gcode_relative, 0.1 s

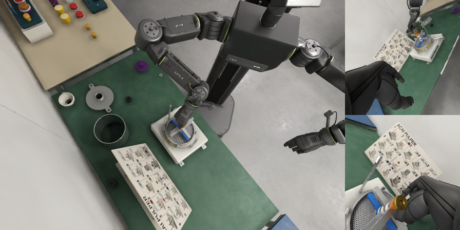R 478 -202 979, 0 0 -100, 93 -36 0, 17, tips 12 19 104, 13 59 105, 6 38 53, -9 35 48, -18 35 43. L 463 238 1102, 0 0 -100, -50 87 0, 22, tips 12 -15 104, 12 -63 105, 5 -36 62, -8 -34 55, -18 -33 50. Base. Camera 789 -224 1844, -36 -4 -93, -29 95 7

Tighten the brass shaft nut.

T1 G91 G1 X-0.9 Y0.0 Z0.0 A0.0 B0.0 C3.3 S15.8
T1 M100 (thumb) 0.0 -3.2 0.0
T1 M100 (index) 0.0 3.0 0.0
T1 M100 (ring) 1.2 -0.2 0.2
T1 M100 (little) -0.3 -1.0 1.1
T2 G91 G1 X0.0 Y0.0 Z0.0 A0.0 B0.0 C0.0 S22.4
